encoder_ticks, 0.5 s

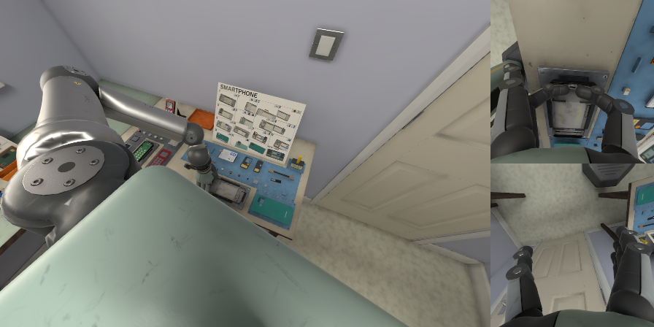R joints -2 133 14 120 -74 41 42, 396 -398 1214, 0 0 -100, 0 100 0, 126, tips 0 -75 145, 23 74 147, 0 74 147, -23 74 147. L joints 80 75 -123 126 -54 -26 -37, 294 349 802, 0 -1 -100, 98 18 0, 8, tips 0 14 129, 23 -86 142, 0 -12 131, -23 -82 143. Torso joints 790. Base. Head 33 58. Camera 111 38 1502, 44 29 -85, 55 -84 0
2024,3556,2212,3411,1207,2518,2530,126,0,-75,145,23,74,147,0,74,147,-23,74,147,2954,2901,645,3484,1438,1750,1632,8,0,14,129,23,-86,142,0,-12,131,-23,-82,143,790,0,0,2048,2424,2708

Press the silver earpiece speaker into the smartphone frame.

2024,3556,2212,3411,1207,2518,2531,126,0,-75,145,23,74,147,0,74,147,-23,74,147,2946,2897,644,3476,1449,1747,1626,0,0,11,128,23,-90,139,0,-7,129,-23,-83,143,790,0,0,2048,2424,2708
